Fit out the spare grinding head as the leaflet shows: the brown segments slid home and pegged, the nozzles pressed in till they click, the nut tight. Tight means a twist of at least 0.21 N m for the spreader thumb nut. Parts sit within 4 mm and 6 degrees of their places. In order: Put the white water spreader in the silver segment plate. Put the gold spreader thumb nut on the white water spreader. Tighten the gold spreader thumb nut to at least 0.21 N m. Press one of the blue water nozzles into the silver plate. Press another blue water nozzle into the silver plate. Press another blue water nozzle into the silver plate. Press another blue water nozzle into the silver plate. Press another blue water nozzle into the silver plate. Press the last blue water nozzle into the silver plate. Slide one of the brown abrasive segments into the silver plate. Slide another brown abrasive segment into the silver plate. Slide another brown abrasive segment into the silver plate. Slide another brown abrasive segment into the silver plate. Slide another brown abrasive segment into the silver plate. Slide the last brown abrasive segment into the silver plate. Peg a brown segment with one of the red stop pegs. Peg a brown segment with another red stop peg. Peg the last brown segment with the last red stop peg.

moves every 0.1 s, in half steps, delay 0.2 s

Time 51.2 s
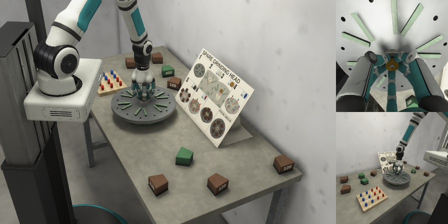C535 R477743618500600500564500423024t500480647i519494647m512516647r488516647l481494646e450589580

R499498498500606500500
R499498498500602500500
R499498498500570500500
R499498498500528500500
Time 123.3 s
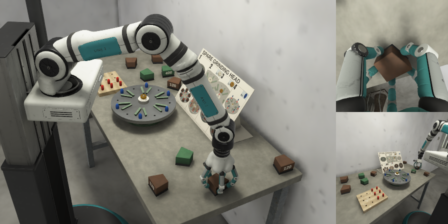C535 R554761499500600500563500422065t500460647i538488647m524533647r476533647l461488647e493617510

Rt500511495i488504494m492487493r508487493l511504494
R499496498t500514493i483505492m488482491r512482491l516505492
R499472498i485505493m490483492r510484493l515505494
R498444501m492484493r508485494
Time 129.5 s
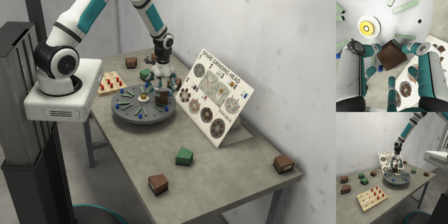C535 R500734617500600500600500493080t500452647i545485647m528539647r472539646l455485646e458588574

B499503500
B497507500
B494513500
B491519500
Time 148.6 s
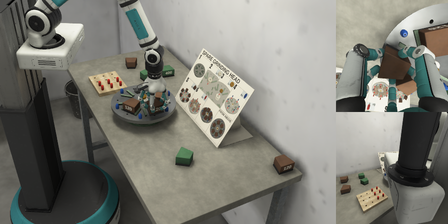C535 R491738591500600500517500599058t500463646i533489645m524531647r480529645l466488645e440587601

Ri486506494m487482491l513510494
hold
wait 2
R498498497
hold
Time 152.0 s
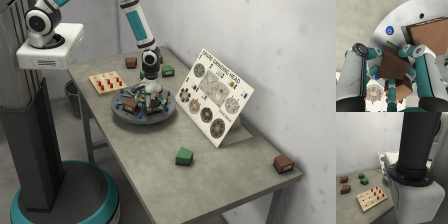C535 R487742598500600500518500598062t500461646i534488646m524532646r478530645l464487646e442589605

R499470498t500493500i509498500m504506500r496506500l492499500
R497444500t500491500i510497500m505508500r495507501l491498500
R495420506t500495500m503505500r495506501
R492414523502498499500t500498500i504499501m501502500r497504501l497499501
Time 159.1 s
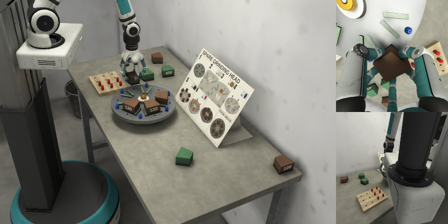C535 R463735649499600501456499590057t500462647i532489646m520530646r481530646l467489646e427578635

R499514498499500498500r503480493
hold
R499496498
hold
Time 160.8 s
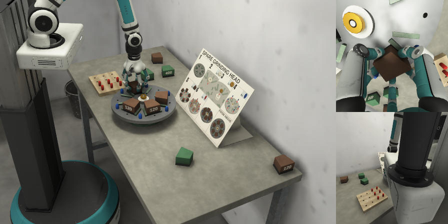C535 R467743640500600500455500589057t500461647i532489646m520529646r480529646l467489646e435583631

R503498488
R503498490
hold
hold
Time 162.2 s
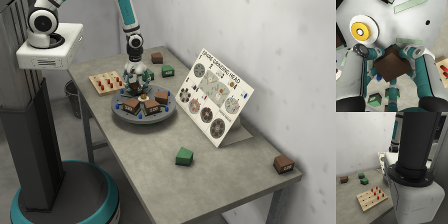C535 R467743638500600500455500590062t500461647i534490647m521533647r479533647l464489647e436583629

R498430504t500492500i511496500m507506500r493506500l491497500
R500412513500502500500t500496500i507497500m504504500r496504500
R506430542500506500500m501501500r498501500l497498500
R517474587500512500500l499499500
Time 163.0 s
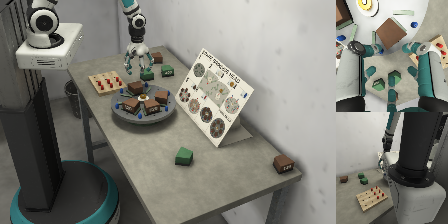C535 R471727655500600499463500593080t500452647i545486647m528539647r472539647l455485647e424576635

R522528621502516499500
R524528619503518500500
R525526621503518500500
R525526621502516499500
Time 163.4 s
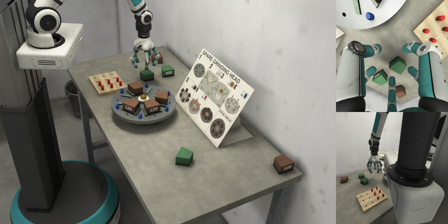C535 R476733682500600499475501597080t500452647i545486647m528539647r472539647l455485647e429586650

R522526621502516499500
R522528621502518499500
R524528619502518499500
R524526619503516500500
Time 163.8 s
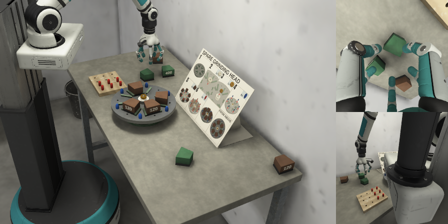C535 R482739708500600499488501599080t500452647i545486647m528539647r472539647l455485647e432599664

R522526611503514500500
R519524600502514499500
R516522585502512499500
R513522568502510499500
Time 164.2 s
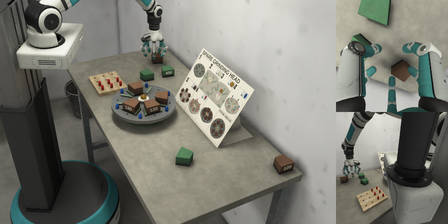C535 R487746734499600499500501600080t500452647i545486647m528539647r472539647l455485647e434619676

R510520550503508498500
R507518532
R503512518502502499500
hold
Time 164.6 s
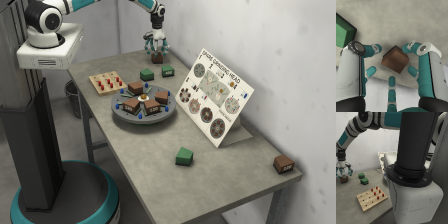C535 R491751750500600499508501600080t500452647i545486647m528539647r472539647l455485647e433638682

hold
hold
hold
R497496502500496500500
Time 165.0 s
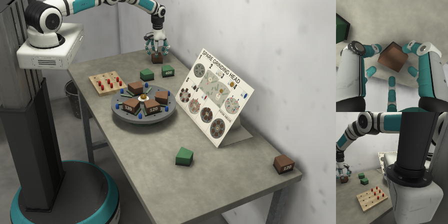C535 R491753753500600500509500600080t500452647i545486647m528539647r472539647l455485647e433643683

R496498508500492500500
R495518506
R497538502
R498540497
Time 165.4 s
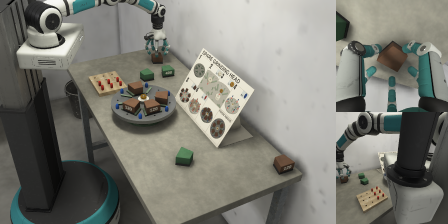C535 R491753754500600500506500600080t500452647i545486647m528539647r472539647l455485647e433644683

R498528497
R498512497
hold
hold
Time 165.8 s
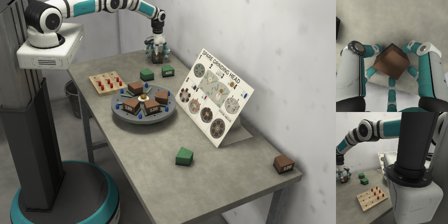C535 R491761754500600500506500600080t500452647i545486647m528539647r472539647l455485647e433654683

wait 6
Rt500504500i496501500m498497500r502497500l504501500
Rt500507500i493502500m496494500r505494500l507502500
Rt500510500i490503500m494491500r506491500l510503500
Rt500511500i489503500m493490500r507490500l511504500
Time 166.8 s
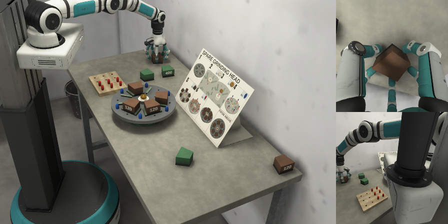C535 R491761754500600500506500600077t500454647i544486647m527538647r473538647l456486647e433654683

Rt500511500i489503500m493490500r507490500l511504500
Rt500501499i496501498m498498498r503497498l504501498
R495498496t500505497i488504495m495493496r507491495l510502495
Rt500510494i480506491m491487492r512485491l517504491
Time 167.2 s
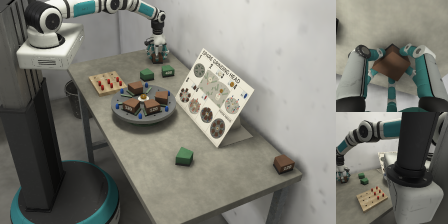C535 R491761754500600500506500600057t500464648i537488648m521529648r477530648l464489648e433653683

R498480497t500512495l518504492
R498452497t500511496i480506492r512487493l517503494
R500422490502498499500r512489494
R498404474500494500500l516502494
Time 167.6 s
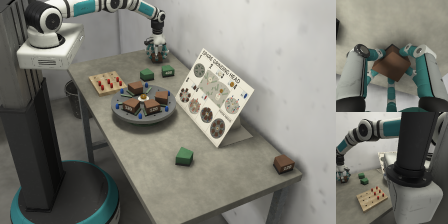C535 R491759754500600500506500600054t500465645i537488647m520528645r477527646l466490645e433652683

R500414446500490500500r513490494
R500446413500484500500
R502472389500480500500l517501494
R503480376498478501500
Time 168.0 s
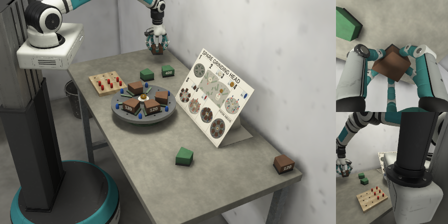C535 R491743746500600500500500600054t500465646i537488647m520528645r478528646l466490645e433630680

R503482369498476501500
R501484367498474501500r514490494l517500494
R501482367500474500500
R502482364500476500500
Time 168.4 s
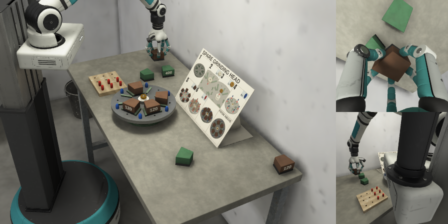C535 R492739719500600501483499598054t500465646i537488647m521528645r478528646l466490645e435610669

R502484364498476501500
R503486366497476500500r514491494l517499494
R503484366497474500500
R503484366498474501500
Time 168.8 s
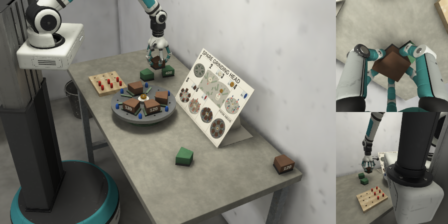C535 R493737690500600501464499593054t500465646i537488647m521528645r478528646l466490645e437597655

R503486369500476500500
R501488377499478498500r514492494l517498494
R502492392499480498500
R501498410498482501500
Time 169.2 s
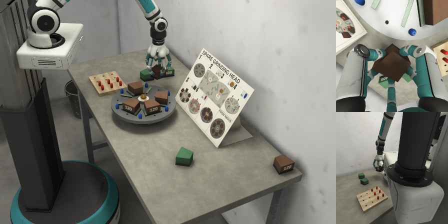C535 R494734662500600501448499585054t500465646i537488647m521528645r478528646l466490645e438589640

R501506430498486501500
R499518461
R498522487r514493495l517497495
R499514498
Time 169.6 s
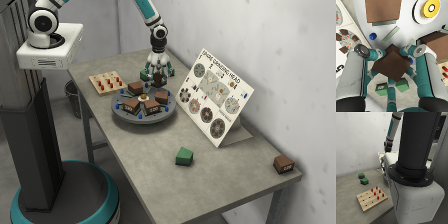C535 R494736644499600501438499578054t500465646i537488647m521528645r478528645l466490645e440588630

hold
hold
R498496497
R498506497t500511495i479507491r515494495l517496494
R498514497
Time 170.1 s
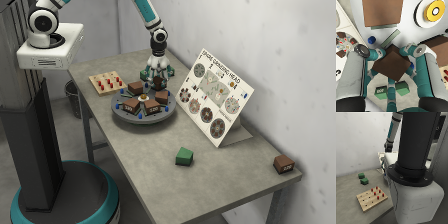C535 R494738644500600500438500578054t500465646i537488647m521528645r478528645l466489646e441589630

R498516497
R498510494
R490504487
R486498481
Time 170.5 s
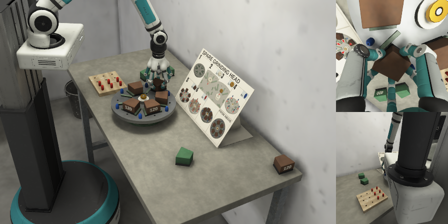C535 R494741643499600500438500578054t500465645i537488646m521528645r478528645l466489646e443591631

R482496476m490489494l517495494
R481496474
R485496476
R487496480
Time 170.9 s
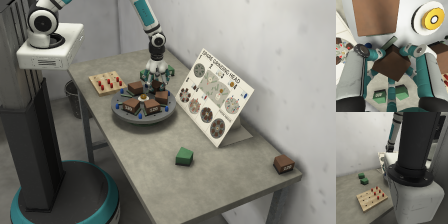C535 R492742640500600500438500578054t500465645i537488646m521528645r478528645l466489646e443591629

R489496486
R490494487i478507490m490488494r515494495l517494494
Ri477507490r516494495
hold
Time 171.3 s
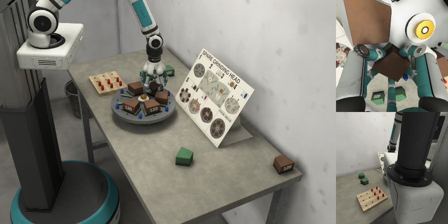C535 R490743637500600501438500578055t500465645i537488646m520528645r478528646l465490646e442590627

hold
R494496492t500505498i489503496m496493497r507496498l509499498
R496496495t500499500i501500500m500499500r501500500l501500500
R499496498m501500500r500501500l500499500
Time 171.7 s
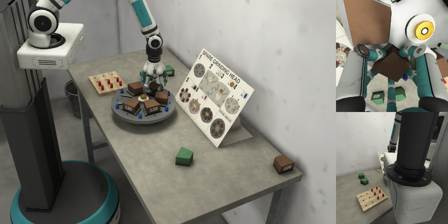C535 R490743637500600501437500578055t500465645i536489646m519529645r477529646l464490646e442589627

Rt500499500m501500500l500498500
R498496501t500499500i501499500m501500500r501500500
R498492501t500498500i501499500m501500499r500501499l500498499
R499476498t500495501i505498500m503504500r498504500l496497500
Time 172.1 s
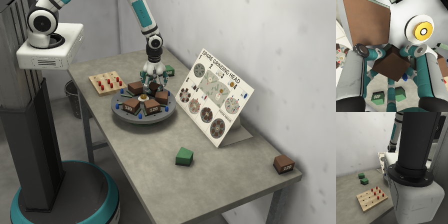C535 R490742636500600500438499578059t500464645i537488646m521530646r475530647l462490646e443590627

R498460497t500491501i509497500m506508500r496508500l491495500
R498458497t500491501m506507501
R497466500i504499500m504505501l495498500
R497480500
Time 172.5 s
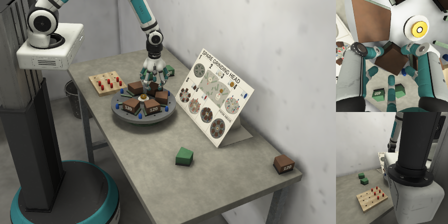C535 R490737637500600500438500578071t500457646i543486646m525535646r473535647l457486646e440587626

R499492498m501501500
Rt500499500m501501500r500501500
hold
hold
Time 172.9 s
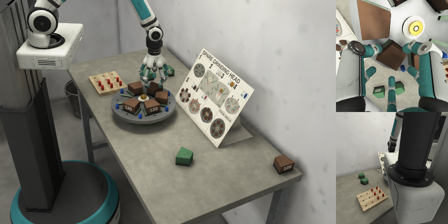C535 R490733637500600500438500578078t500453646i546485646m527538646r472538647l454485646e437584626

hold
B501498500
B506494500
B512487500
B518479500
B524473500
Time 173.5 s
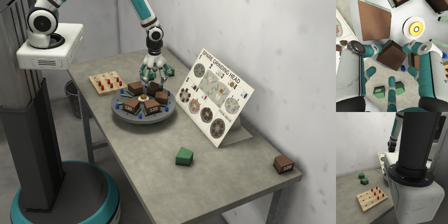C535 R491733635500600500438500578079t500452646i546485646m528539646r472539647l454485646e440584623

B529467500
B534462500
B538457501
B541454501
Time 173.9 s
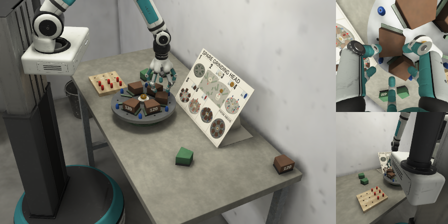C535 R500733624500600500438500578079t500452646i546485646m528539646r472539647l454485646e447584613

R499498498 B543451500
B545449500
B546448500
B546448500
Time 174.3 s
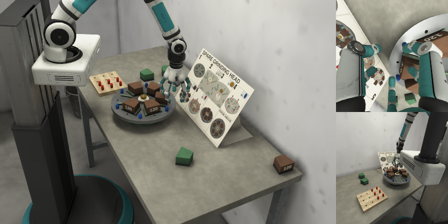C535 R516733604500600500438500578079t500452646i546485646m528539646r472539647l454485646e464584593

B545449500
B543451500
B540454500
B537458500
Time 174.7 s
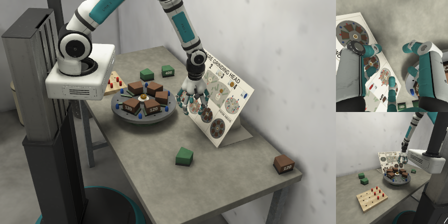C535 R535733580499600500438500578079t500452646i546485646m528539646r472539647l454485646e482584570

B533463500
B528468500
B523474500
B517481500
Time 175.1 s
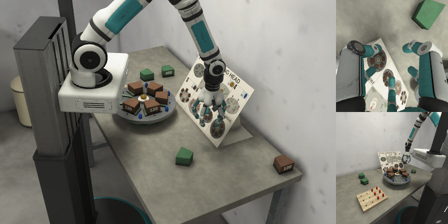C535 R550733561499600500438499578079t500452646i546485646m528539646r472539647l454485646e498584550

B511488500
hold
hold
hold
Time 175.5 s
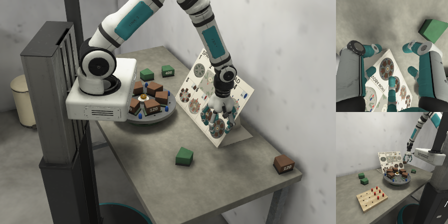C535 R558733551499600500438499578079t500452646i546485646m528539646r472539647l454485646e505584541

hold
hold
hold
hold
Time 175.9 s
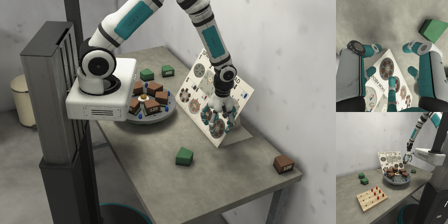C535 R558733552500600500438500578079t500452646i546485646m528539646r472539647l454485646e505584541

hold
R520496490500496500500
R549498479500492500500
R577508466500488500500
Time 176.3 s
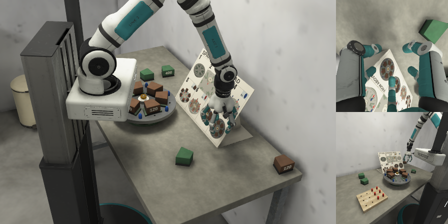C535 R558733552500600500438500578079t500452646i546485646m528539646r472539647l454485646e505584541

R598520458500484500500
R613528454500480500500
R619532452500480497500
R618534450500480497500
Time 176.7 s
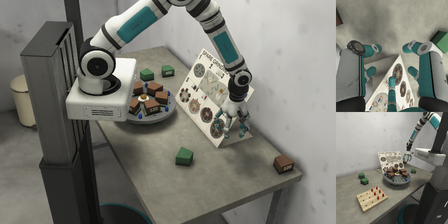C535 R574735545499600500431499573079t500452646i546485646m528539646r472539647l454485646e513591538

R615534450500480497500
R608534455499482498500
R597532460499484498500
R579528466500486497500
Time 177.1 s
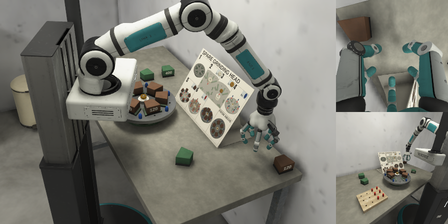C535 R603744534499600500420499560080t500452646i546485646m528539646r472539647l454485646e528616531

R563526474500490497500
R543522481500492497500
R526518488
R512510493
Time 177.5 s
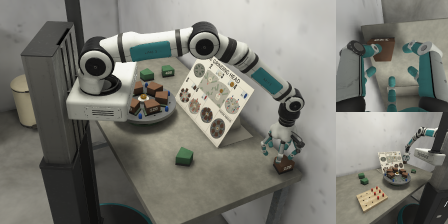C535 R618750528499600500415499553080t500452646i546485646m528539646r472539647l454485646e532632528

hold
hold
hold
hold
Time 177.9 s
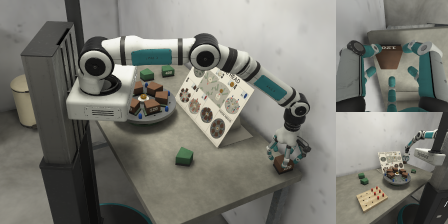C535 R622753526500600500414499551080t500452646i546485646m528539646r472539647l454485646e533639527

hold
R498498501
hold
hold
hold
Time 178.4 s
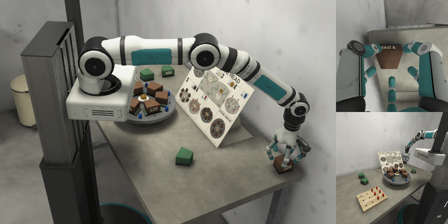C535 R622753527500600500414500551080t500452646i546485646m528539646r472539647l454485646e533639528

R499520496500498500500
R502538493
R502540496
R499528498
R497514500499500498500
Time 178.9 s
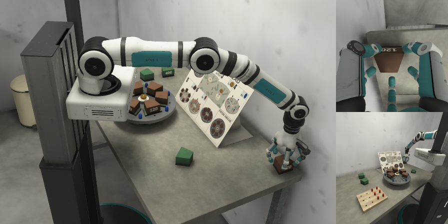C535 R622757526499600500413499550080t500452646i546485646m528539646r472539647l454485646e534644527

hold
hold
R496498498
hold
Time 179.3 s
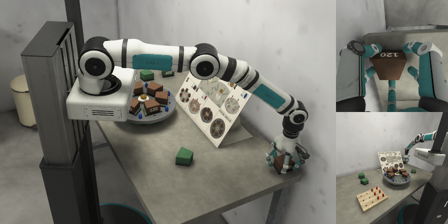C535 R623761526500600500413500550080t500452646i546485646m528539646r472539647l454485646e534648528

hold
Rt500501500i499500500m499499500r501499500l501500500
Rt500504500i496501500m497496500r503496500l505501500
Rt500508500i492502500m495493500r505493500l508502500
Rt500510500i490503500m494491500r507491500l510503500
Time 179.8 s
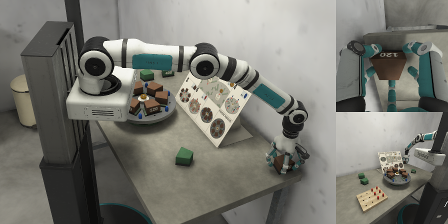C535 R623761526500600500413500550077t500453646i545486646m527538646r473538647l455486646e534648528

Rt500511500i489503500m493491500r507490500l511504500
Ri489504500m494491500r506491500l499500500
Rt500502499i497501499m498498499r503495498l504501499
Rt500507497i491504496m496494496r507488494l512503495
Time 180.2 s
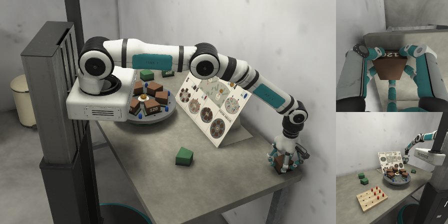C535 R623761526500600500413500550059t500462647i537488647m521529647r478532648l462488647e534648528

Rt500512495i485506493m492489493r512482490l521506492
Rt500513495i484507493r512482491
R499494498
R499478498i486508494r511481492
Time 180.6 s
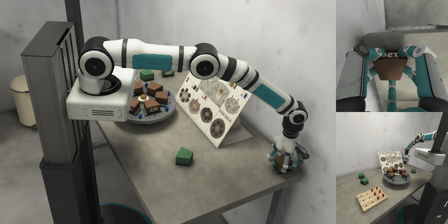C535 R623762526500600500414500550055t500463646i535487646m518525644r478531646l463488646e534648528

R499458498r510481492
R499446498m492491495
R497446500
R497454500
